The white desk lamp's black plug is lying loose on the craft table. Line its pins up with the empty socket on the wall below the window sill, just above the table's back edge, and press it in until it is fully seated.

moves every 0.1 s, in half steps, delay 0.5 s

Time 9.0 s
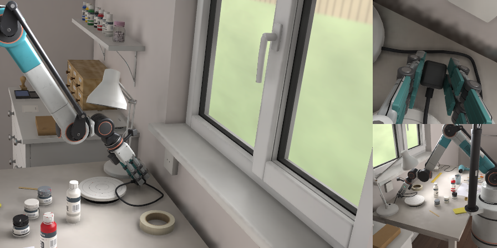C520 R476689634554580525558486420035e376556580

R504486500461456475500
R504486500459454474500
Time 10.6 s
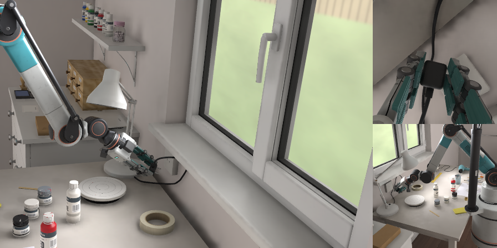C520 R483680635573562528515445582035e375555580

R507488505469472485500
R506488507473476487500
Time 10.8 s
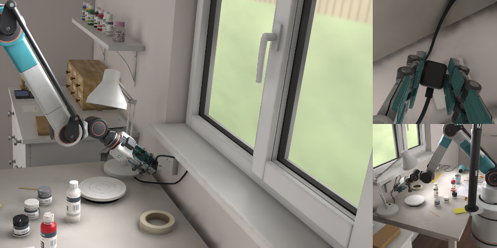C520 R483679636574561529502455590035e375555580

R505490504479480489500
R505490504484486491500
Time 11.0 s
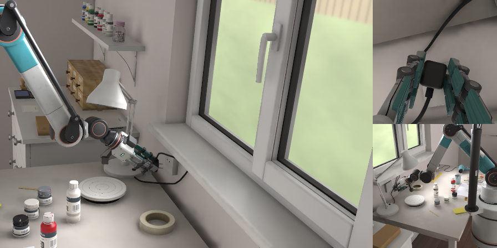C520 R484678636574560531486469594035e375555580

R503492503492492494500
hold
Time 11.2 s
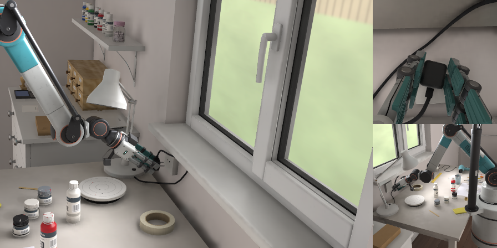C520 R485677637574559532471486595035e376555580

R496496498
hold
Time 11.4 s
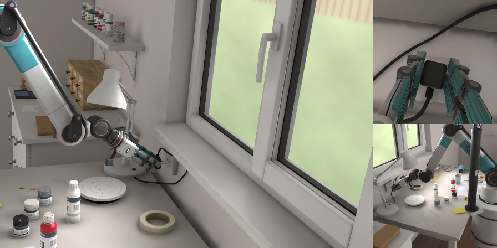C520 R486676638574559532463496593035e376555580

hold
hold
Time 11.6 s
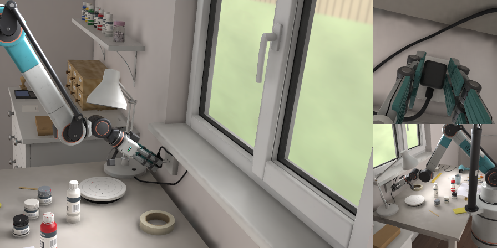C520 R487676638574558533460499592035e376555580

R502496501
R509496504
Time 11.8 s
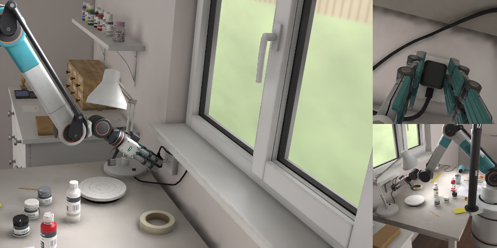C520 R487676638574558533460500592035e376555580

R511496505
R511496505
R511496505
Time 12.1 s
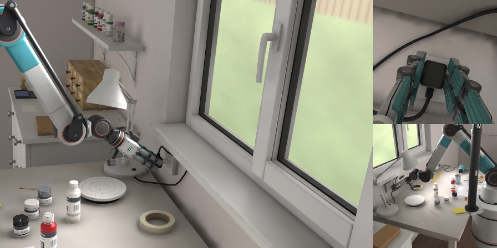C520 R487676638574558533460500592035e376555580

R511496505
R511496505
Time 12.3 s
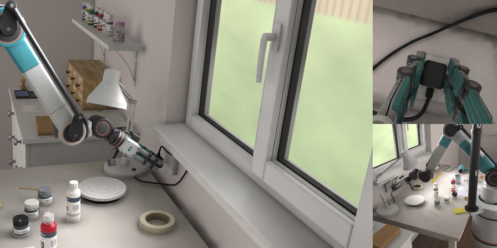C520 R487676638574558533460500592035e376555580

R513496505501498498500
R515496506
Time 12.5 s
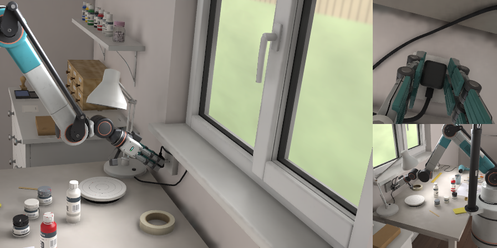C520 R489676639574558533460500592035e376556580

R517496507
R517496507
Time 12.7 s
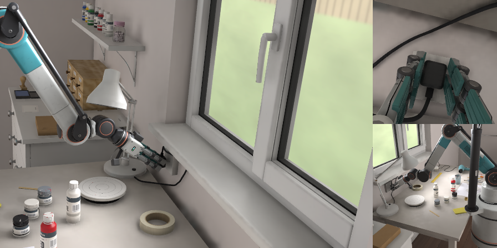C520 R490676639574558533460500592035e377557580

R520496508503500499500
R522498509
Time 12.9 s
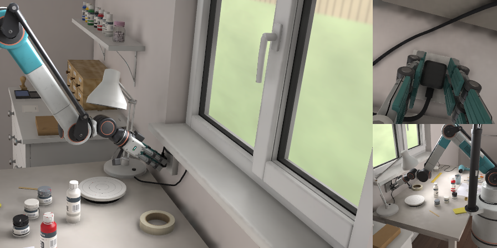C520 R491676640574558533460500592035e377557580

R522498509
R522498509
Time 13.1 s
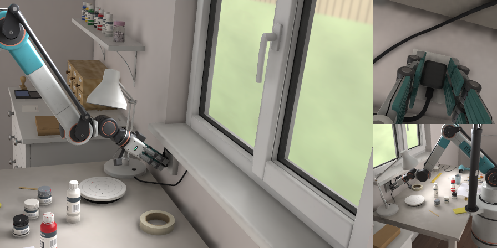C520 R492676640574558533459501591035e378558580

R524498510
R528498512
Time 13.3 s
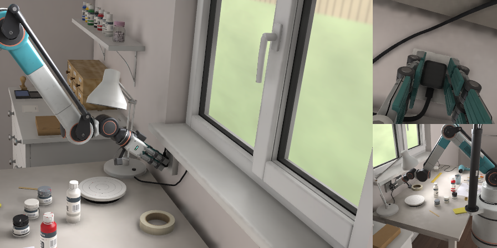C520 R493676640574559533459501591035e378558580

hold
R528496512
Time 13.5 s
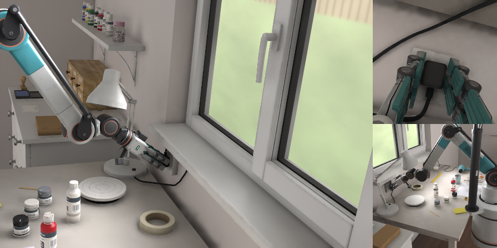C520 R493676641574559533459501591035e378558581

hold
hold
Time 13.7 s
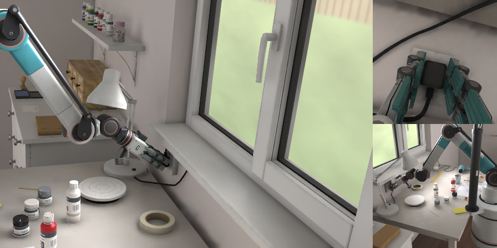C520 R493676641574559532460501591035e378558581

R497496497502498496500
R493496495
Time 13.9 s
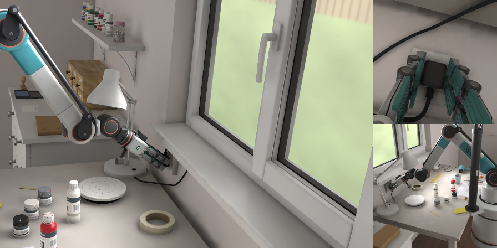C520 R493676641574559532460500592035e379559581

hold
hold
hold
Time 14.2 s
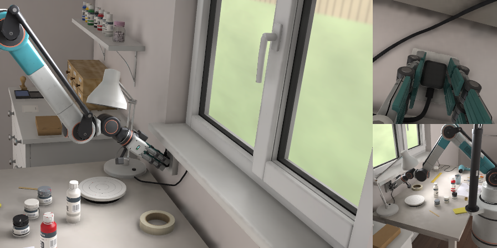C520 R493676641574560532460500592035e378559581

R496496498503498499525
hold
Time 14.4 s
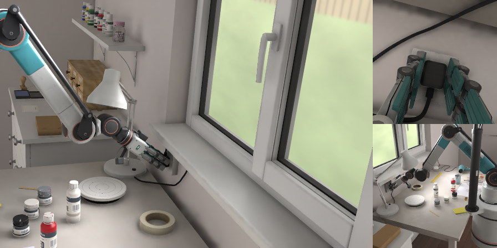C520 R493676641574559532460500592035e378558581

hold
R501496498
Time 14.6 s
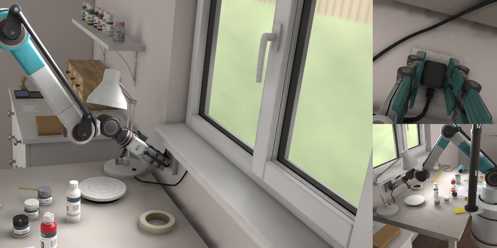C520 R493676641574559532460500592035e378558581

hold
R498496499
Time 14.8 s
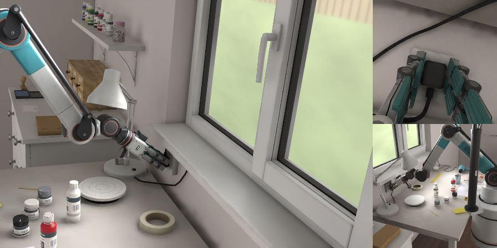C520 R493676641574559532460500592035e378558581

R493496497
R489496495
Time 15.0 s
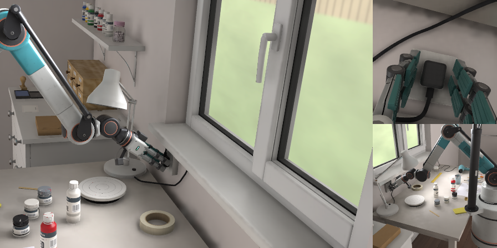C520 R493676641574558533459499591060e378558580

R478496491
R465496485
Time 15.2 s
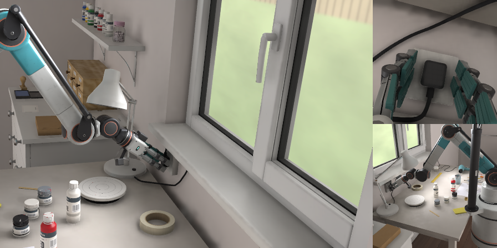C520 R493676641574558534459499591060e378558580

R450496479
R439496475
